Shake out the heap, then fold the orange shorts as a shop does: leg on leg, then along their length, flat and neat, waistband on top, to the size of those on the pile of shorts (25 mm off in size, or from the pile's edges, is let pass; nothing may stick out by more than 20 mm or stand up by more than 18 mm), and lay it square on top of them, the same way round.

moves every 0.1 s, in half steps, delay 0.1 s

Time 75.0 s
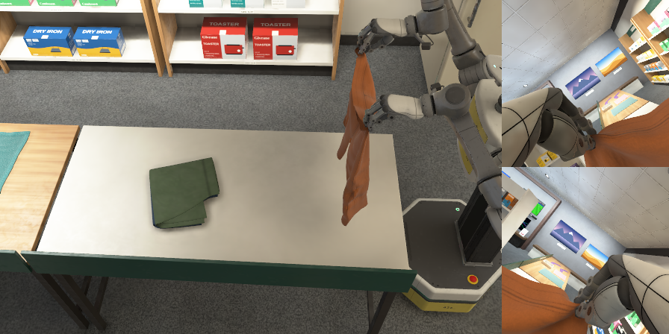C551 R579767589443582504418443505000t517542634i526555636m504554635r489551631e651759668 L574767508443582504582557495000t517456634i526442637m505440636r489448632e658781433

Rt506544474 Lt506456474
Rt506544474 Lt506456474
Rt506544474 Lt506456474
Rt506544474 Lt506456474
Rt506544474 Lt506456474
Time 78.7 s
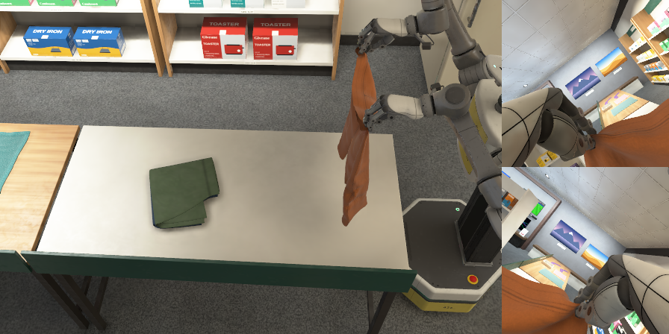C551 R579767588443582504418443505000t517542634i526555636m504554635r489551631e651759668 L573767508443582504582557495000t517456634i526441637m505440636r489448632e658781433

Rt506544474 Lt506456474
Rt506544474 Lt506456474
Rt506544474 Lt506456474
Rt506544474 Lt506456474
R503498502498500499500t506544474 L503496502498500499500t506456474
R498500503498500492500t506544474 L499498502498500492500t506456474
R491504506499500483500t506544474 L493502500499500483500t506456474
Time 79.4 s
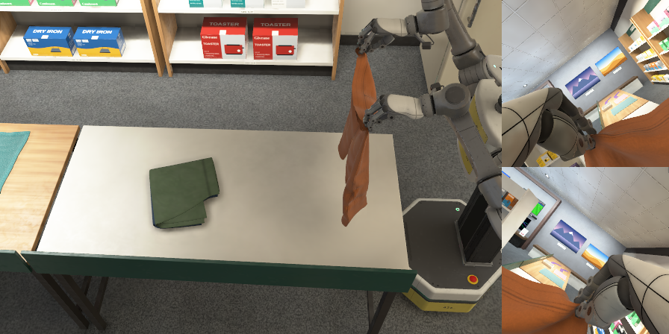C551 R579767588443582504418443505000t517542634i526555636m504554635r489551631e651760668 L573767508444583503583556495000t517456634i526441637m505440636r489448632e658781433

R485506510498500476500t506544474 L487504499498500476500t506456474
R485508510498500473500t506544474 L483504497498500473500t506456474
R488506509497498475500t506544474 L486504501498500476500t506456474
R491504506498498480500t506544474 L491502499497500482500t506456474
R497500505498500487500t506545474 L499500502499500490500t506456474
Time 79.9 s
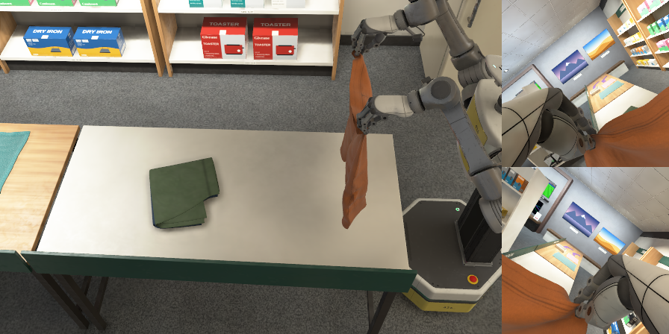C551 R575770590464593502407464506000t517542634i526555636m504554635r489551631e646761665 L570769508464593502593536494000t517456634i526442637m505440636r489448632e652777439

Rt506545474 Lt506456474
Rt506545474 L504496500t506456474
Rt506544474 Lt506456474
Rt506544474 Lt506456474
Rt506545474 Lt506456474
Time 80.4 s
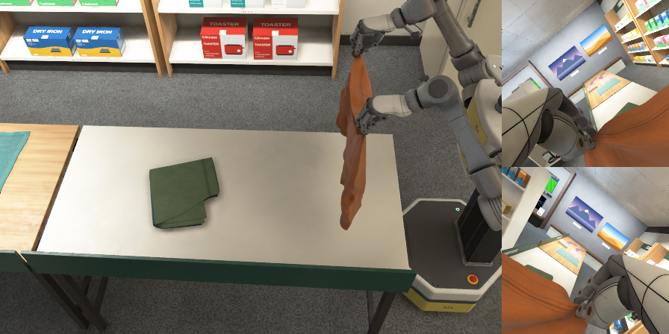C551 R575769590466594502406466506000t517542634i526555636m504554635r489551631e646761664 L570769507466594502594534494000t517456634i526442637m505440636r489448632e652777439

R501500503t506545474 L501498503t506456474
Rt506545474 L499498502t506456474
Rt506544474 L502498501t506456474
Rt506544474 Lt506456474
Rt506545474 Lt506456474
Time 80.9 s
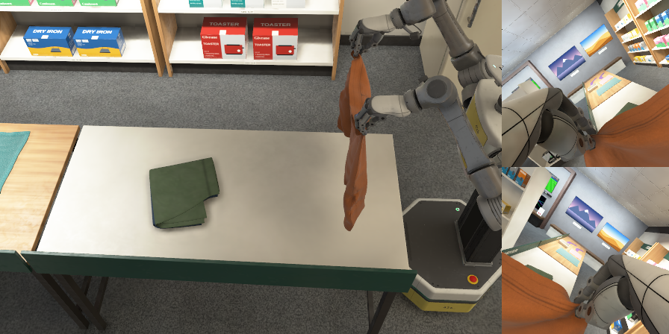C551 R575770590466594502406466506000t517542634i526555636m504554635r489551631e646761664 L569770507466594502594534494000t517456634i526442637m505440636r489448632e652777439

Rt506545474 Lt506456474
Rt506545474 Lt506456474
R501496503t506544474 L501496503t506456474
R468466506t506544474 L467466504t506456474e479480527
R425428508t506545474 L425426508t506456474e453462562
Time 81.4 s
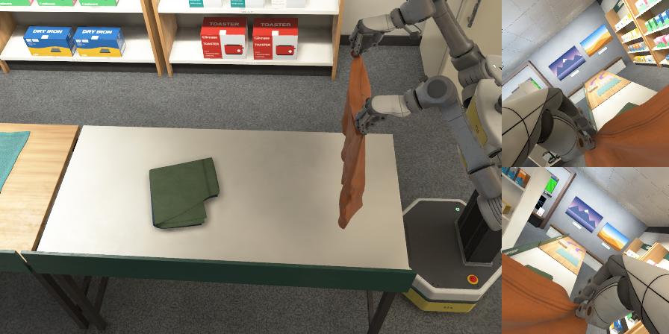C551 R574769590466594502406466506000t517542634i526555636m504554635r489551631e646761664 L569769507466594502594534494000t517456634i526442637m505440636r489448632e652777439

R459460506t506545474 L459460506t506456474
R538538500t506545474 L539536501t506456474
R542528500t506544474 L543526495t506456474r500501500
R477454503t506544474 L477452500t506456474
R472464504t506545474 L471464506t506456474
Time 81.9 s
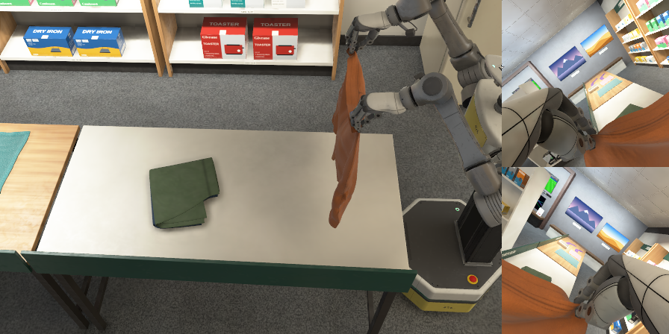C551 R569762590465594502406465506000t517542634i526555636m504554635r489551631e644760660 L563762507465594502593535494000t517456634i526442637m505440636r489449632e647773445

R528544503t506545474 L530544504t506456474e523514474
R564564499t506545474 L565564497t506456474
R555526498t506544474 L554526496t506456474
Rt506544474 L524498498500500500500t506456474
Rt506545474 Lt506456474
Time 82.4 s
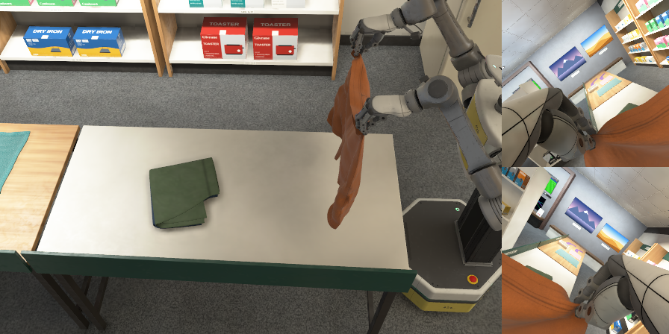C551 R576769590465594502406465506000t517542634i526555636m504554635r489551631e646762664 L571769507465594502593535494000t517456634i526442637m505440636r489449632e652776439

Rt506545474 Lt506456474
Rt506545474 Lt506456474
Rt506544474 Lt506456474
Rt506544474 Lt506456474
Rt506545474 Lt506456474
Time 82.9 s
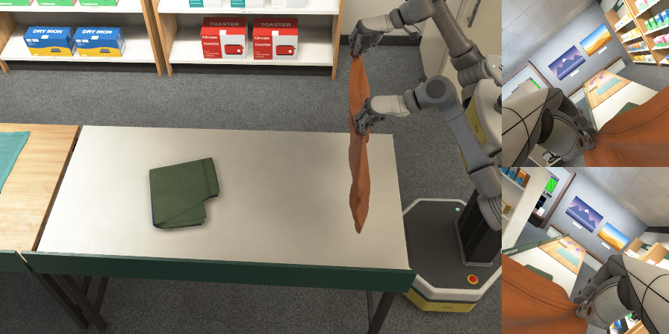C551 R575770590466594502406466506000t517542634i526555636m504554635r489551631e646762664 L569770507466594502594534494000t517456634i526442637m505440636r489449632e652776439

Rt506545474 Lt506456474
Rt506545474 Lt506456474
Rt506544474 Lt506456474
Rt506544474 Lt506456474
Rt506545474 Lt506456474
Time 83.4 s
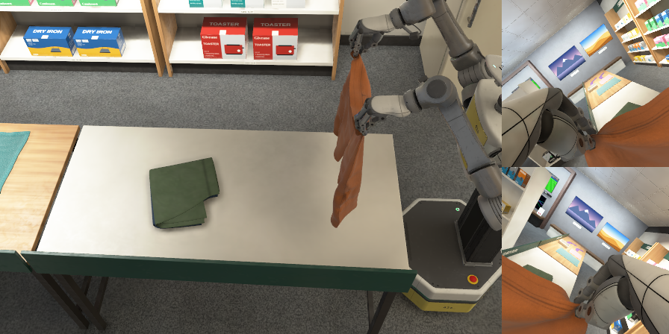C551 R574770590466594502406466506000t517542634i526555636m504554635r489551631e645762664 L569770507466594502594534494000t517456634i526442637m505440636r489449632e652776439

Rt506545474 Lt506456474
Rt506545474 Lt506456474
Rt506544474 Lt506456474
Rt506544474 Lt506456474
Rt506545474 Lt506456474 B498500500
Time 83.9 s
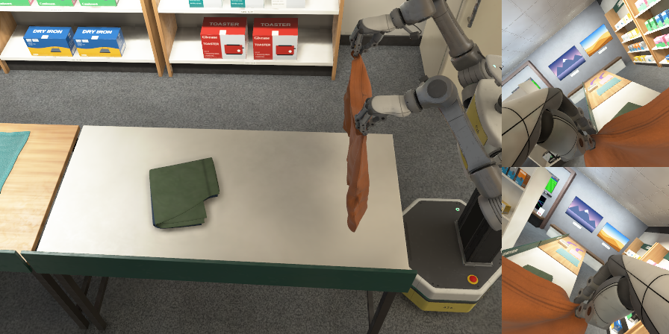C551 R575770590466594502406466506000t517542634i526555636m504554635r489551631e646762664 L569770507466594502594534494000t517456634i526442637m505440636r489449632e652776439

Rt506545474 Lt506456474 B491500500
Rt506545474 Lt506456474 B479500500
Rt506544474 Lt506456474 B467500499
Rt506544474 Lt506456474 B456500499
Rt506545474 Lt506456474 B446500499
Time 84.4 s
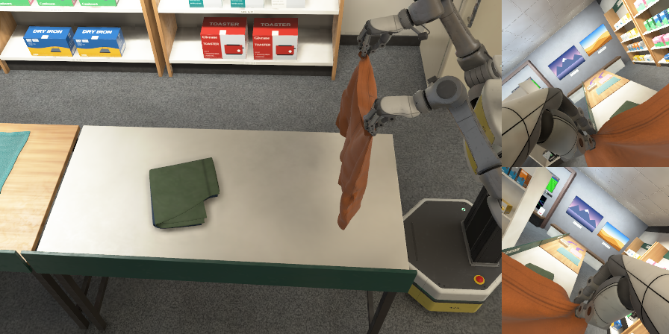C551 R584770590466594502406466506000t517542634i526555636m504554635r489551631e654761664 L578770507466594502594534494000t517456634i526442637m505440636r489449632e660776439

Rt506545474 Lt506456474 B439500500
Rt506545474 Lt506456474 B434500500
Rt506544474 Lt506456474 B433500499
Rt506544474 Lt506456474 B433500499
Rt506545474 Lt506456474 B436500499
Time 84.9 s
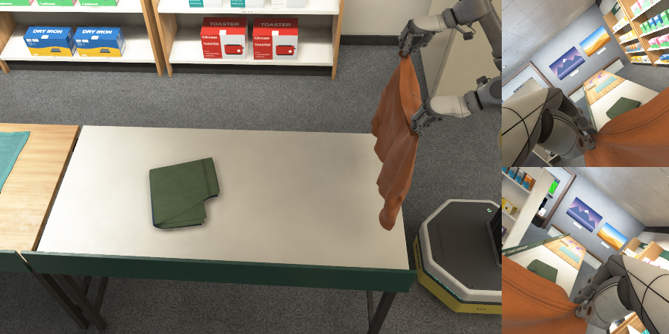C551 R618770588466594502406466506000t517542634i526555636m504554635r489551631e685762662 L612770505466594502594534494000t517456634i526442637m505440636r489449632e691776437

Rt506545474 Lt506456474 B442500500
Rt506545474 Lt506456474 B449500500
Rt506544474 Lt506456474 B459500500
Rt506544474 Lt506456474 B470500499
Rt506545474 Lt506456474 B483500500
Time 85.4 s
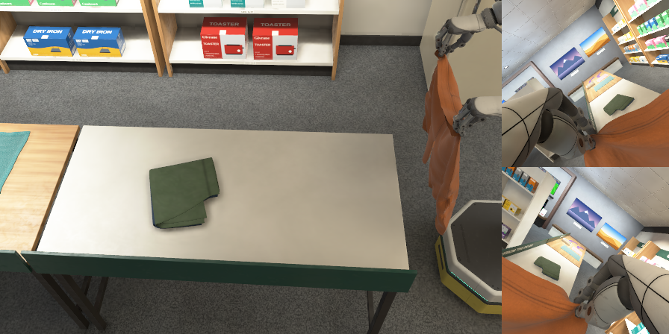C551 R645769586466594502406466506000t517542634i526555636m504554635r489551631e714762660 L639769503465594502594535493000t517456634i526442637m505440636r489449632e719776435

Rt506545474 Lt506456474
Rt506545474 Lt506456474
Rt506544474 Lt506456474
Rt506544474 Lt506456474
Rt506545474 Lt506456474
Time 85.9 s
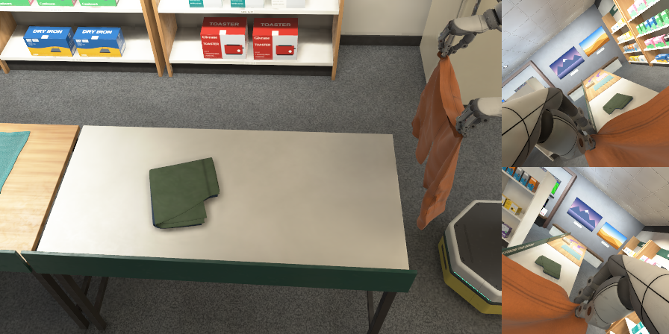C551 R646770586466594502406466506000t517542634i526555636m504554635r489551631e718762660 L640770503466594502594534493000t517456634i526442637m505440636r489449632e724776435

Rt506545474 Lt506456474
Rt506545474 Lt506456474
Rt506544474 Lt506456474
Rt506544474 Lt506456474
Rt506545474 Lt506456474
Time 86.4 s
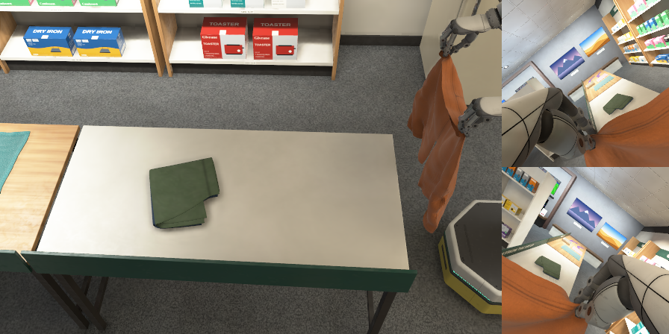C551 R647770586466594502406466506000t517542634i526555636m504554635r489551631e718762660 L641770503466594502594534493000t517456634i526442637m505440636r489449632e724776435

Rt506545474 Lt506456474
Rt506545474 Lt506456474
R503498502t506544474 Lt506456474
Rt506544474 Lt506456474
Rt506545474 Lt506456474
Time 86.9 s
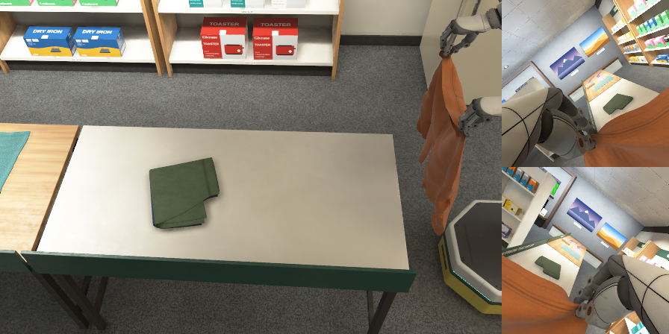C551 R647770586466594502406466506000t517542634i526555636m504554635r489551631e718762660 L641770503466594502594534493000t517456634i526442637m505440636r489449632e724776435

Rt506545474 Lt506456474
Rt506545474 Lt506456474
Rt506544474 Lt506456474
Rt506544474 Lt506456474
Rt506545474 Lt506456474
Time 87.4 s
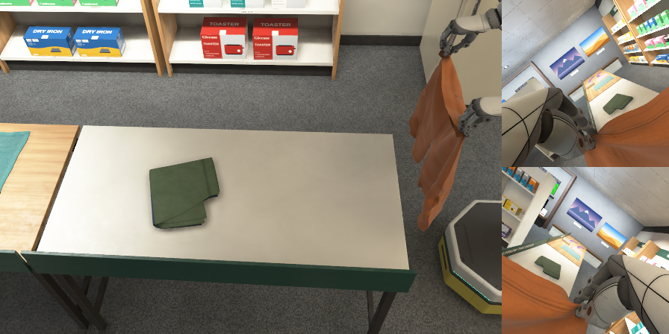C551 R647770586466594502406466506000t517542634i526555636m504554635r489551631e718762660 L641770503466594502594534493000t517456634i526442637m505440636r489449632e724776435

Rt506545474 Lt506456474
Rt506545474 L503498502t506456474
Rt506544474 Lt506456474
Rt506544474 Lt506456474
Rt506545474 Lt506456474
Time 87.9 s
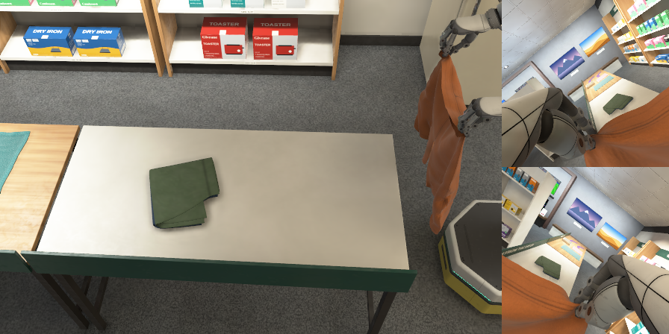C551 R647770586466594502406466506000t517542634i526555636m504554635r489551631e718762660 L641770503466594502594534493000t517456634i526442637m505440635r489449632e724776435

Rt506545474 Lt506456474
Rt506545474 Lt506456474
Rt506544474 Lt506456474
Rt506544474 Lt506456474
Rt506545474 Lt506456474
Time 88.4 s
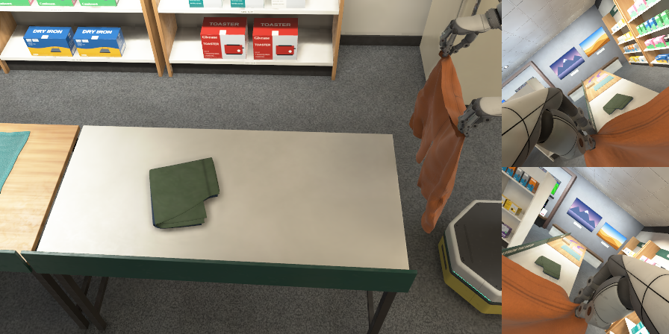C551 R647770586466594502406466506000t517542634i526555636m504554635r489551631e718762660 L641770503466594502594534493000t517456634i526442637m505440635r489449632e724776435

Rt506545474 Lt506456474
Rt506545474 Lt506456474
Rt506544474 Lt506456474
Rt506544474 Lt506456474
Rt506545474 Lt506456474
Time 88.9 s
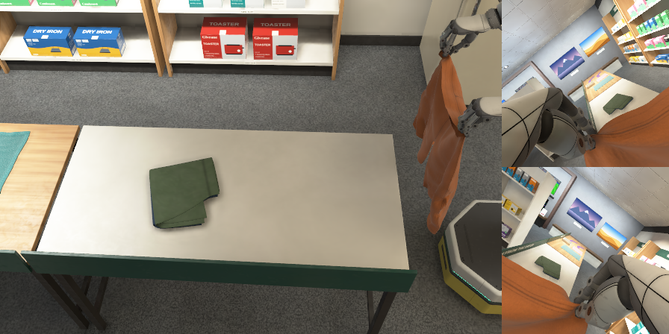C551 R647770586466594502406466506000t517542634i526555636m504554635r489551631e718762660 L641770503466594502594534493000t517456634i526442637m505440635r489449632e724776435

Rt506545474 Lt506456474
Rt506545474 Lt506456474
Rt506544474 Lt506456474
Rt506544474 Lt506456474
Rt506545474 Lt506456474
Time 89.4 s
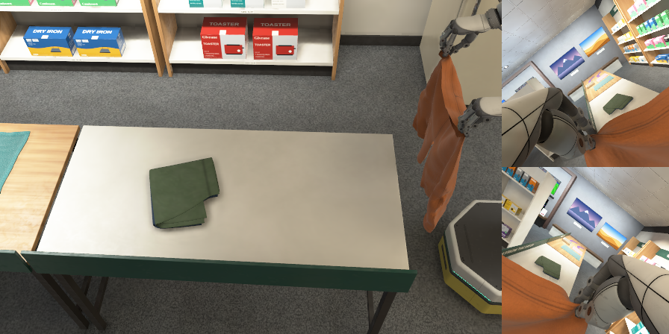C551 R647770586466594502406466506000t517542634i526555636m504554635r489551631e718762660 L641770503466594502594534493000t517456634i526442637m505440635r489449632e724776435

Rt506545474 Lt506456474
Rt506545474 Lt506456474
Rt506544474 Lt506456474
Rt506544474 Lt506456474
Rt506545474 Lt506456474
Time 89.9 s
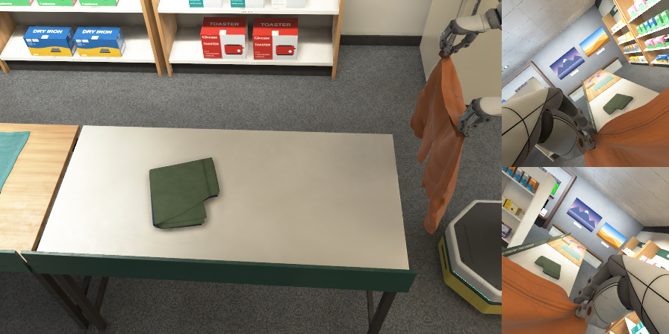C551 R647770586466594502406466506000t517542634i526555636m504554635r489551631e718762660 L641770503466594502594534493000t517456634i526442637m505440635r489449632e724776435

Rt506545474 Lt506456474
Rt506545474 Lt506456474
Rt506544474 Lt506456474
Rt506544474 Lt506456474
Rt506545474 Lt506456474
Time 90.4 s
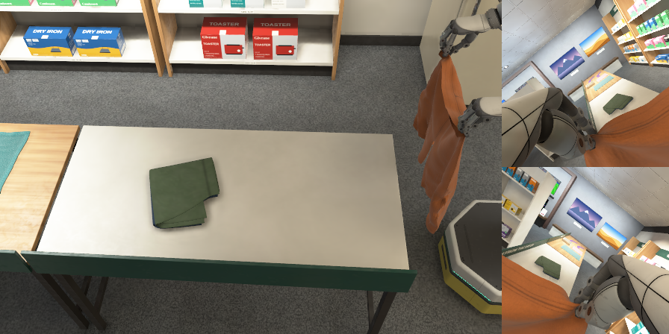C551 R647770586466594502406466506000t517542634i526555636m504554635r489551631e718762660 L641770503466594502594534493000t517456634i526442637m505440635r489449632e724776435

Rt506545474 Lt506456474
Rt506545474 Lt506456474
Rt506544474 Lt506456474
Rt506544474 Lt506456474
Rt506545474 Lt506456474
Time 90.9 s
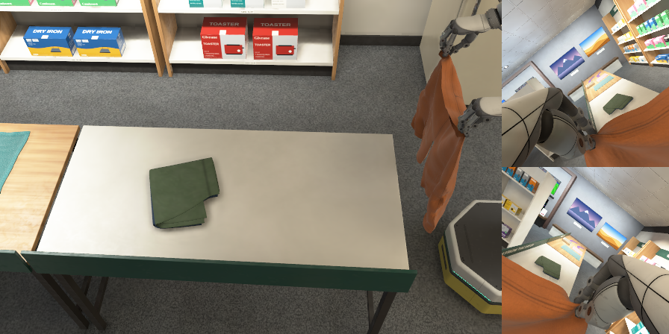C551 R647770586466594502406466506000t517542634i526555636m504554635r489551631e718762660 L641770503466594502594534493000t517456634i526442637m505440635r489449632e724776435

Rt506545474 Lt506456474
R503502502t506545474 L503502502t506456474
R503516502499500497500t506544474 L503516502499500497500t506456474
R503532502499500495500t506544474 L504532500499500495500t506456474
R503544502500500493500t506545474 L503544499500500493500t506456474
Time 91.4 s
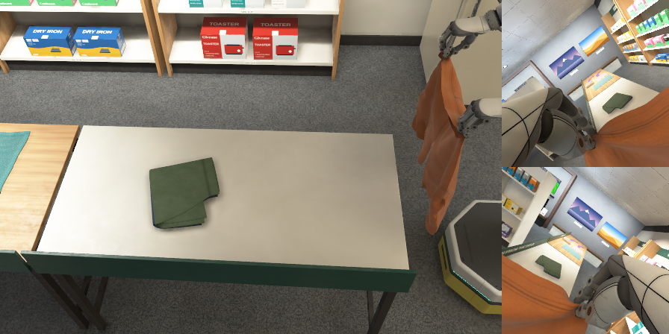C551 R647772586467594502406467507000t517542634i526555636m504554635r489551631e718762660 L641772503467594502594533493000t517456634i526442637m505440635r489449632e724777435

R503550502500500493500t506545474 L503548499500498493500t506456474
R503554502501500491500t506545474 L504552500501498491500t506456474
R503558502499500490500t506544474 L504558500499500490500t506456474
R502562501499500490500t506544474 L503562502499500490500t506456474
R501566503499498490500t506545474 L502566501499500490500t506456474e498514492
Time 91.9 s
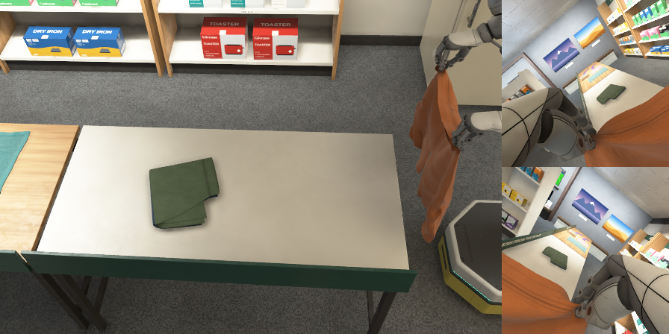C551 R647787586474597501404474507000t517542634i526555636m504554635r489551631e715766663 L642787503474597501596526494000t517456634i526442637m505440635r489449632e724781432

R501570503500498488500t506545474 L502570501500500488500t506456474e500512493
R503574502500500488500t506545474 L503572502500500488500t506456474
R502574501499500490500t506545474 L503574502499500490500t506456474
R502578501500500493500t506545474 L502576501500500493500t506456474
R501580503499500495500t506545474e483524508 L502580501499500495500t506456474
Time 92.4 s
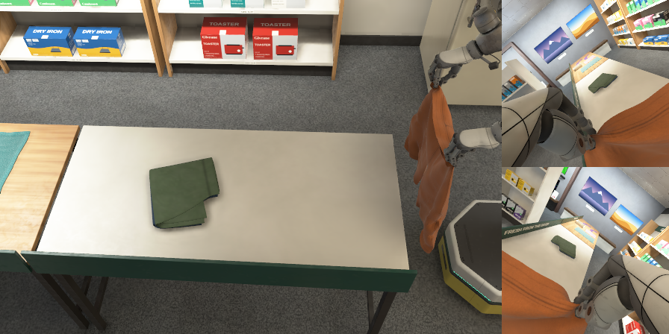C551 R647806586483599501402483506000t517542634i526555636m504554635r489551631e710773666 L642806503483599501598517494000t517456634i526442637m505441635r489449632e724785429

R502580501500500496500t506545474 L502580501500500496500t506456474
R501580503500500496500t506545474 L502580501500500496500t506456474
R501580503499500495500t506545474 L500582500500500496500t506456474
R499580502499500495500t506545474 L499582502499500495500t506456474
R498580503500500496500t506545474 L498580503499500495500t506456474e484520500
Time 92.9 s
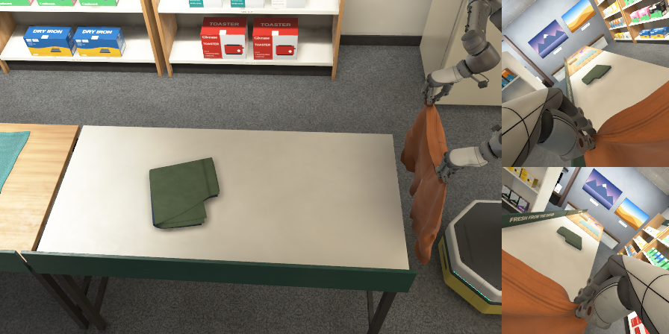C551 R647830586488599501401488506000t517542634i526555636m504554635r489551631e705781668 L642831503488599501599512494000t517456634i526442637m505441635r489449632e722793425

R499580502500500496500t506545474 L498578503500500496500t506456474e487518499
R499578502499500495500t506544474 L499576502500500496500t506456474
R497574501t506545474 L497574501500500496500t506456474
R496572502499500497500t506545474 L497574501500500496500t506456474
R498570503500500496500t506545474 L497570501t506456474
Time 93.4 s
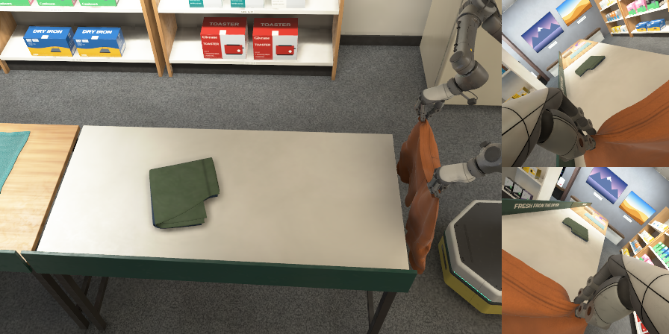C551 R645849586491600501401491506000t517542634i526555636m504553635r489551631e700789668 L640849503492600500599508494000t517456634i526442637m505441635r489449632e719797425

R498568503500500496500t506545474e480530495 L497566501499500497500t506456474
R496562502499500497500t506545474e482528496 L496562502499500497500t506456474
R497558501499500497500t506545474e482530496 L496558502500500496500t506456474
R499554502499500497500t506545474e483532497 L498554503t506456474
R498550503499500497500t506545474e485530498 L497548501499500497500t506456474
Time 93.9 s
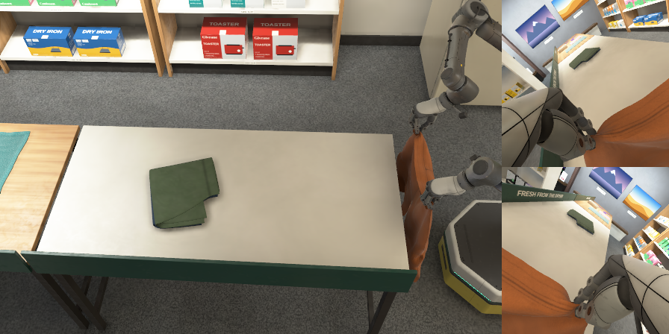C551 R644868586495600501400495506000t517542634i526555636m504553635r489551631e694798667 L639868503495600500600505494000t517456634i526442637m505441635r489449632e713805425

R498544503499500497500t506545474e488524497 L499544502t506456474
R499534502t506545474e489522495 L499534502t506456474
R502516501t506545474 L502518501t506456474
R503502502t506545474 L502502501500498500500t506456474
Rt506545474 Lt506456474
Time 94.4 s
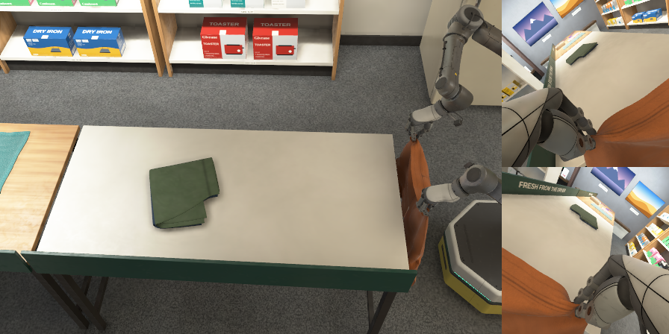C551 R643876586496600500400496506000t517542634i526555636m504553635r489551631e692802666 L638876503496600500600504494000t517456634i526442637m505441635r489449632e711809425

Rt506545474 Lt506456474
Rt506545474 Lt506456474
Rt506545474 Lt506456474
R502498501t506545474 Lt506456474
Rt506545474 Lt506456474
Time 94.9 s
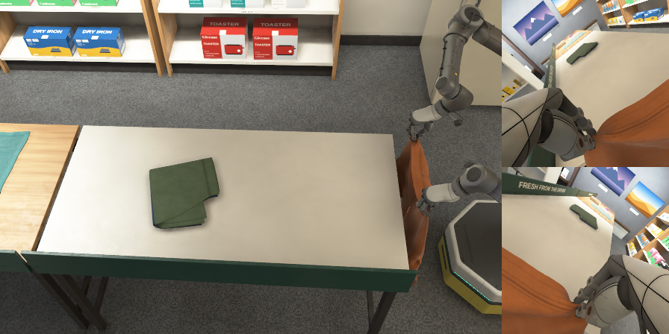C551 R643876586496600500400496506000t517542634i526555636m504553635r489551631e692802666 L638876503496600500600504494000t517456634i526442637m505441635r489449632e711809426

Rt506545474 Lt506456474
R502496501t506545474 Lt506456474
Rt506545474 Lt506456474
Rt506545474 Lt506456474
Rt506545474 Lt506456474
Rt506545474 Lt506456474
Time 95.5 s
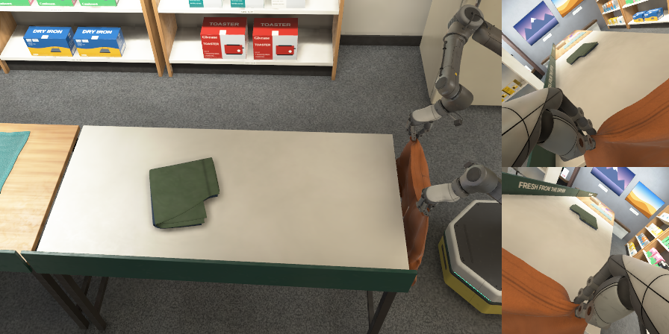C551 R643876586496600500400496506000t517542634i526555636m504553635r489551631e692802666 L638876503496600500600504494000t517456634i526442637m505441635r489449632e711809426

Rt506545474 Lt506456474
Rt506545474 Lt506456474 B503500500
Rt506545474 Lt506456474 B510500500
Rt506545474 Lt506456474 B518500500
Rt506545474 Lt506456474 B527500500
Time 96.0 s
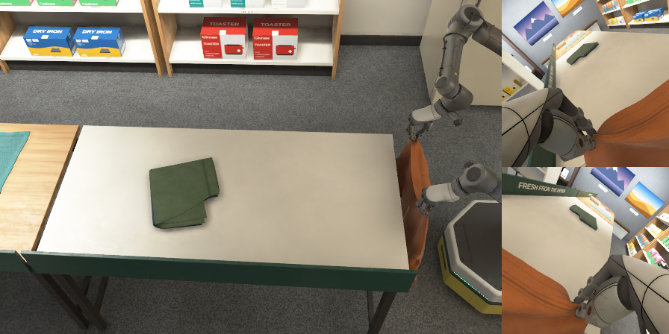C551 R641875586495600500400495506000t517542634i526555636m504553635r489551631e688802666 L636875503496600500600504494000t517456634i526442637m505441635r489449632e707809426

Rt506545474 Lt506456474 B535500500
Rt506545474 Lt506456474 B542500500
Rt506545474 Lt506456474 B547500500
Rt506545474 Lt506456474 B550500500
Rt506545474 Lt506456474 B553500501
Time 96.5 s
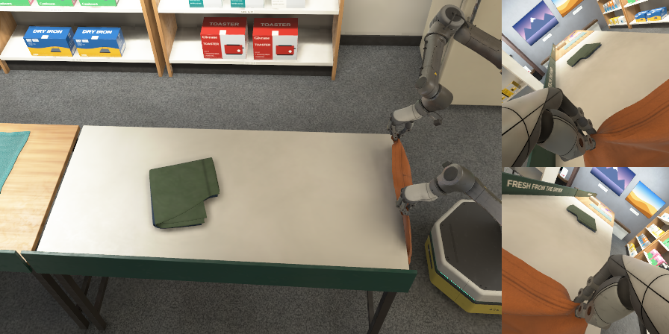C551 R620876588496600500400496506000t517542634i526555636m504553635r489551631e667802668 L615876505496600500600504494000t517456634i526442637m505441635r489449632e685809427

Rt506545474 Lt506456474 B556500501
R502498501t506545474 Lt506456474 B557500500
Rt506545474 Lt506456474 B556500500
Rt506545474 Lt506456474 B553500500
Rt506545474 Lt506456474 B549500500
